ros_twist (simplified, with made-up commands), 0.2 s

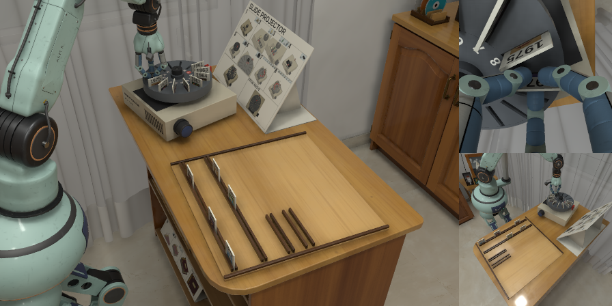R 374 382 151, 2 9 -100, -70 71 5, 10, tips 0 -13 146, 10 6 146, -13 7 147. Base. Camera 9 -994 918, 33 72 -61, 91 -42 0

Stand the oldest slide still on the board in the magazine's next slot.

twist: {linear: {x: -0.003, y: -0.011, z: 0.083}, angular: {x: 0.00, y: 0.00, z: 0.00}}
gripper: {position: 0.016}
thumb: {thumb_x: 0.000, thumb_y: 0.000, thumb_z: 0.000}
index: {index_x: 0.000, index_y: 0.000, index_z: 0.000}
middle: {middle_x: 0.005, middle_y: -0.005, middle_z: 0.003}
cmd_vel: {linear: {x: 0.000, y: 0.000}, angular: {z: 0.00}}
